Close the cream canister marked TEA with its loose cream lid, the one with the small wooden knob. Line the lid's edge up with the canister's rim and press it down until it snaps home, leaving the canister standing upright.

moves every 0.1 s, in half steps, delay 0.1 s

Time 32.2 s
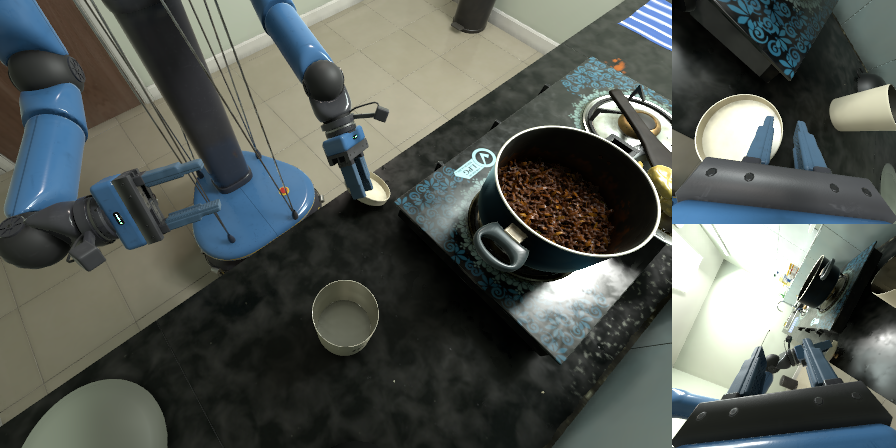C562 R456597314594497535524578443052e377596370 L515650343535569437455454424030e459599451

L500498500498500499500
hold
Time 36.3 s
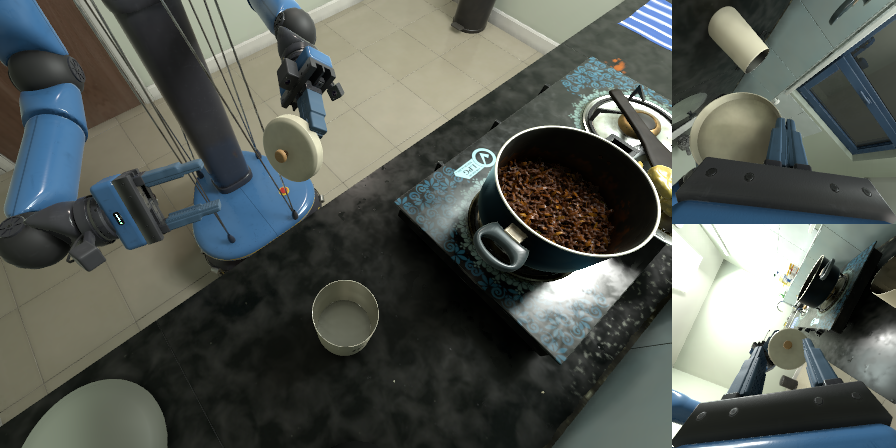C562 R456597314594497535524578443052e377596370 L493598338518507402560420506001e451599469

R545492504
R559496513497500501500
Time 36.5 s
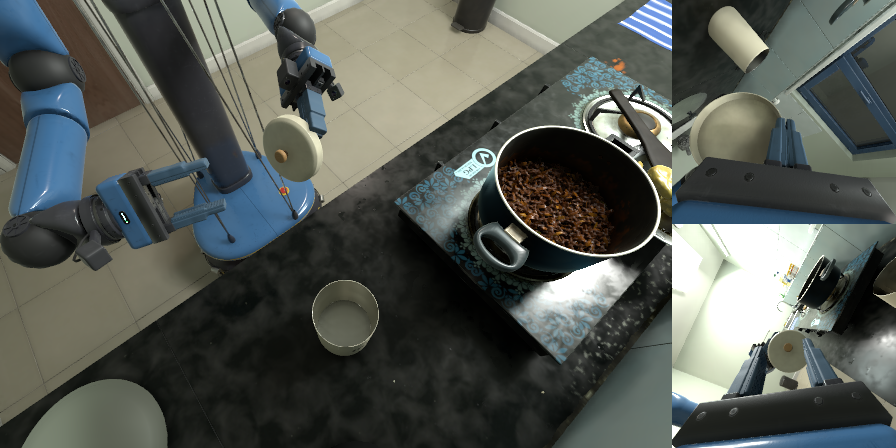C562 R460597315594497535524578443052e378596370 L493598338518507402560420506001e451599469

R558502521
R544508527500500500500
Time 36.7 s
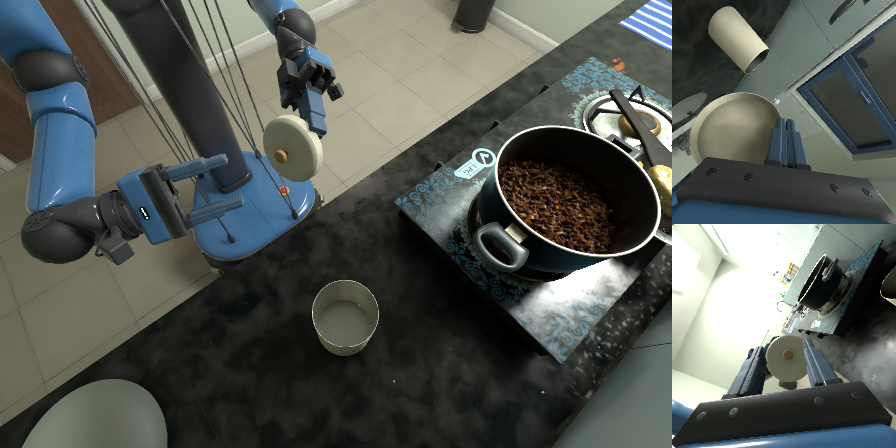C562 R466597317594498535524578442052e380595369 L493598338518507402560420506001e451599469

R525512527
R509508518
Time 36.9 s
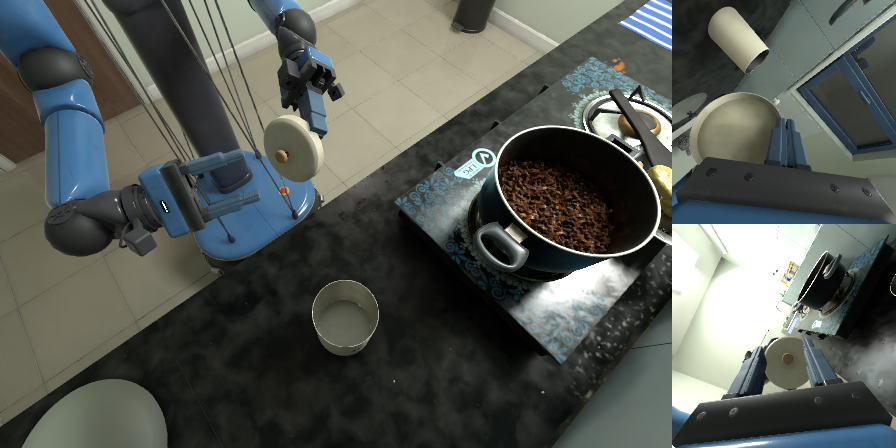C562 R471598320593498536524578442052e381596370 L493598338518507402560420506001e451599469

hold
hold
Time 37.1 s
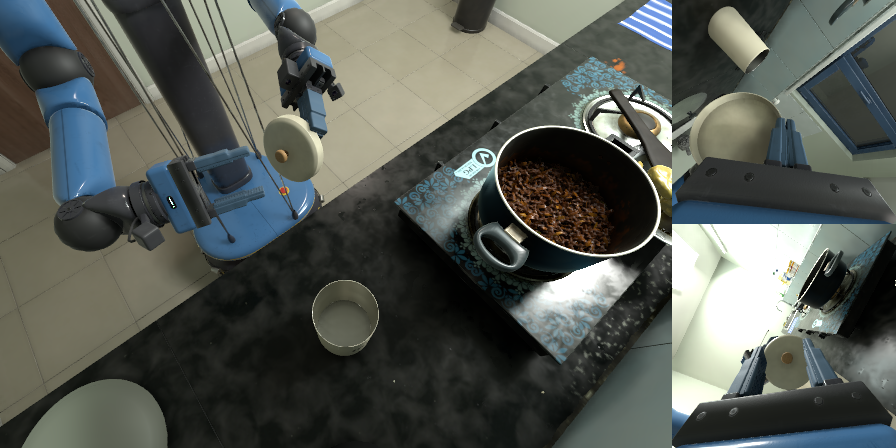C562 R471599321594498535524578442052e381596372 L493598338518507402560420506001e451599469

hold
R515506513
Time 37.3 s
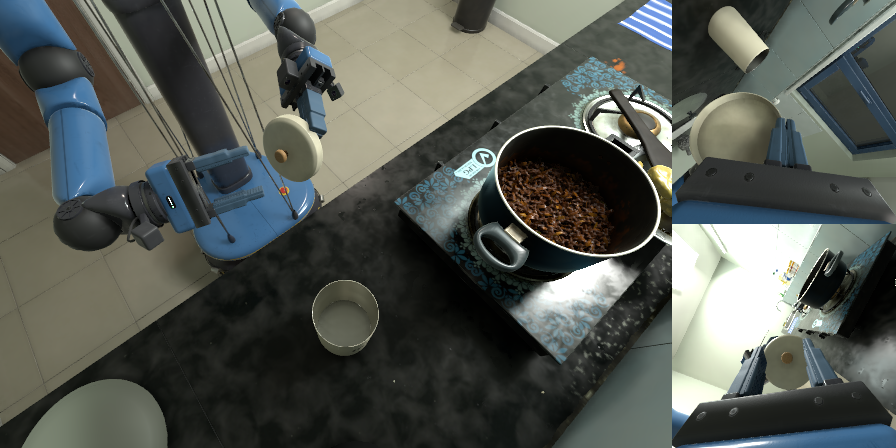C562 R471599321594498535524578442052e381596372 L493598338518507402560420506001e451599469

R529512528501502498500
R535514536
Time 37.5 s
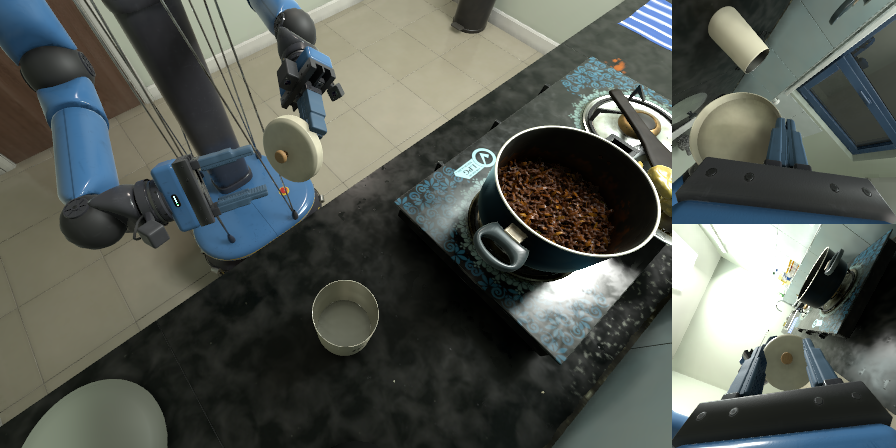C562 R473600323594498535524578442052e381596372 L493598338518507402560420506001e451599469

R534512538501504498500
R528510532
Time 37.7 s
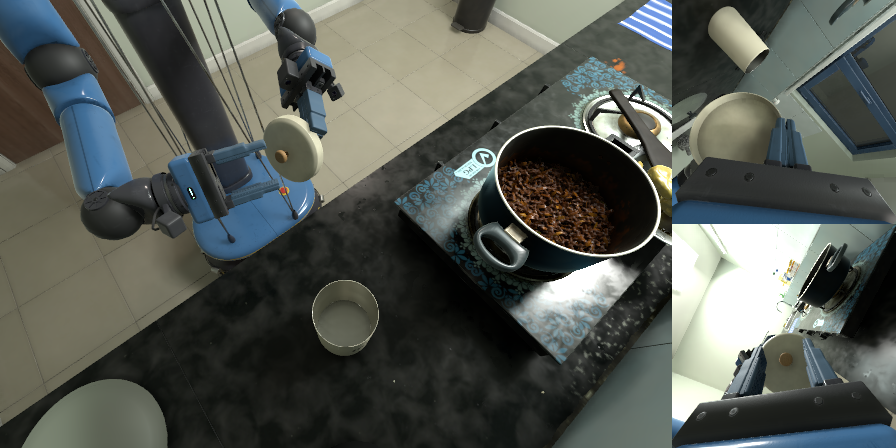C562 R477601327594497534524578442052e381597375 L493598338518507402560420506001e451599469

R518508523501502498500
R510504509
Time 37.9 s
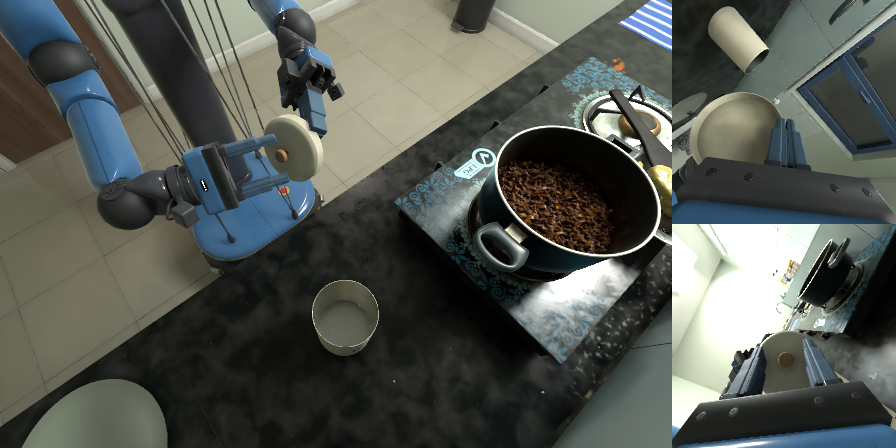C562 R480602330594496533523578442052e381597377 L493598338518507402560420506001e451599469

hold
R500500500
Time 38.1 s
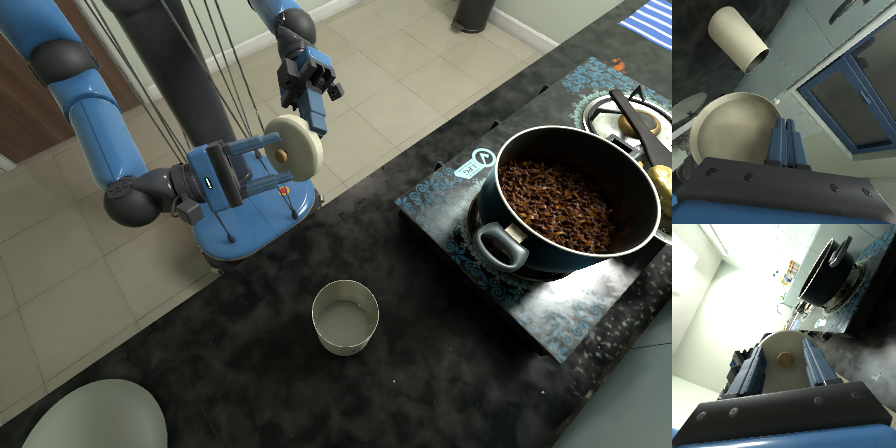C562 R481603331594496533524578442052e381597378 L493598338518507402560420506001e451599469

hold
R499500502500500500460
R499500502500500500460
R500500500500500500460
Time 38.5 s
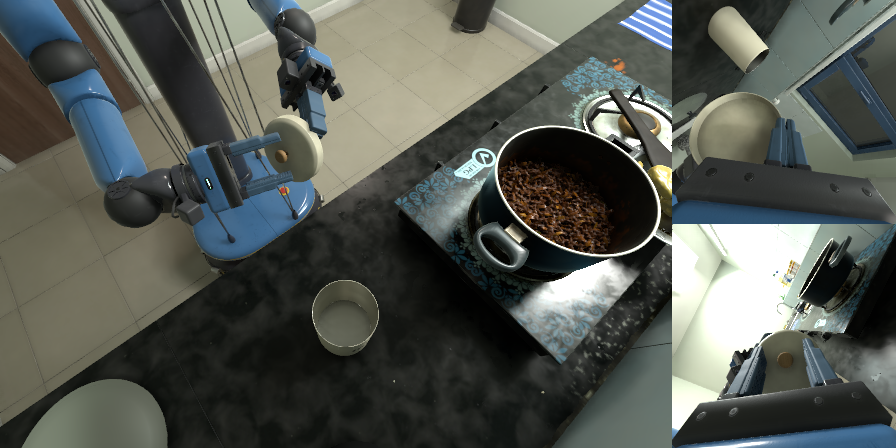C562 R481603331594496533524578442052e381597378 L493598338518507402560420506001e451599469

hold
R500498500500500500461
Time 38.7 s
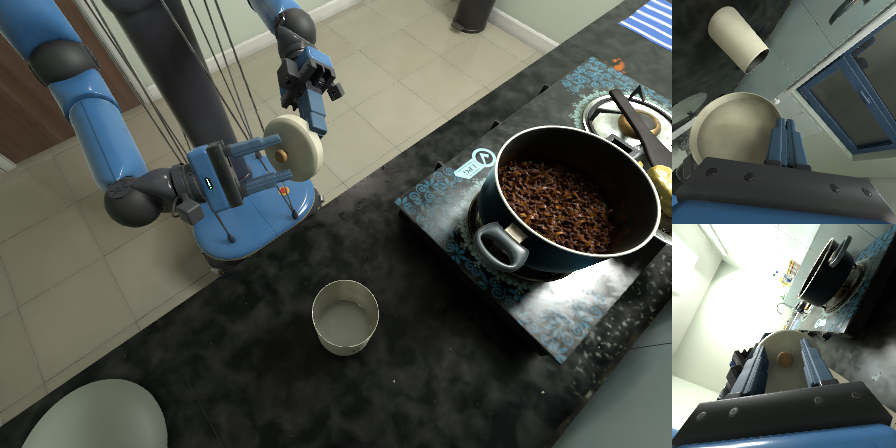C562 R481603331594496533524578442039e381597378 L493598338518507402560420506001e451599469

hold
hold
